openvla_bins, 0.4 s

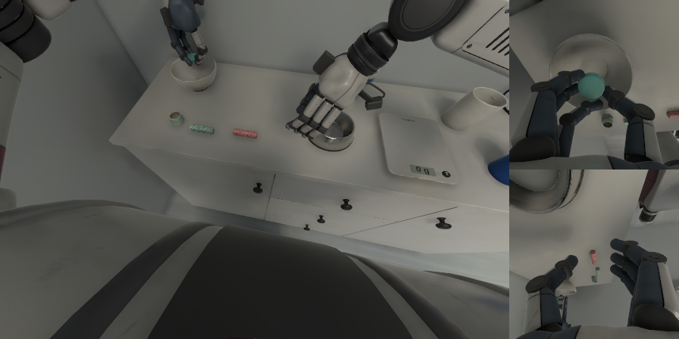R 110 -123 403, -44 38 82, -20 84 -50, 50, tips 0 -35 145, 23 33 147, 0 33 146, -23 33 147. L -193 -347 526, -7 42 90, 85 51 -17, 30, tips 0 20 143, 23 -23 147, 0 -28 147, -23 9 139. Camera 405, 0 -46 -89

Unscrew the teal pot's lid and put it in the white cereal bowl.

128 128 128 128 128 128 101 128 128 128 128 128 128 128 128 128 128 128 128 119 133 145 129 128 128 32 128 129 129 128 128 128 128 127 128 128 128 128
